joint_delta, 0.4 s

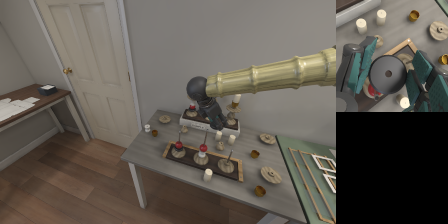R joints 125 26 63 117 -89 -95 -41, 672 -94 293, 32 -48 -82, -83 -55 0, 52. Torso joints 610. Base. Camera 136 20 696, 79 19 -58, 23 -97 0

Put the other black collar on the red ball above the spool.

R495471512502515496530490 T499 B500500500
